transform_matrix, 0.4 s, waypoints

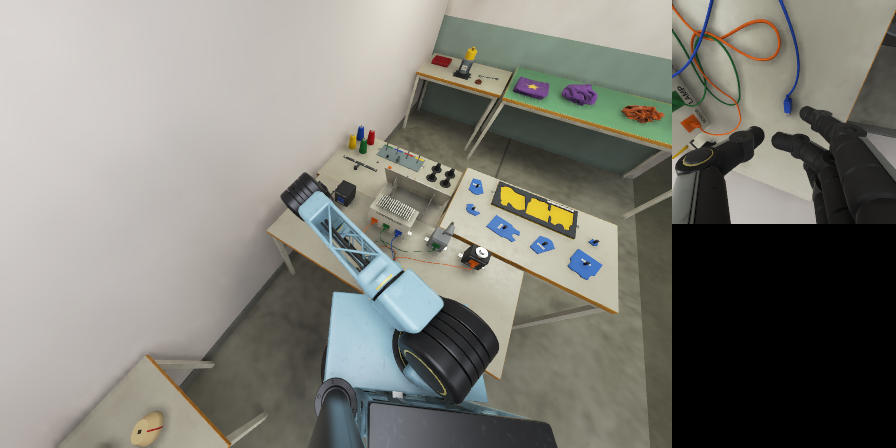R 448 94 98, 46 17 -87, -79 52 -31, 10, tips 0 -38 174, 30 30 187, 0 -6 165, -30 33 191. Base. Camera 9 210 1211, 53 5 -85, 9 -100 0
matrix: -0.403 -0.793 0.457 0.448 -0.834 0.524 0.172 0.094 -0.375 -0.312 -0.873 0.098; gripper: 0.010; thumb: 0.000 -0.038 0.174; index: 0.030 0.030 0.187; middle: 0.000 -0.006 0.165; ring: -0.030 0.033 0.191
base: 0.000 0.000 0.000

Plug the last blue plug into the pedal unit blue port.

matrix: -0.399 -0.789 0.467 0.449 -0.821 0.534 0.202 0.094 -0.409 -0.303 -0.861 0.068; gripper: 0.014; thumb: 0.000 -0.043 0.176; index: 0.030 0.001 0.178; middle: 0.000 -0.005 0.166; ring: -0.030 0.014 0.187
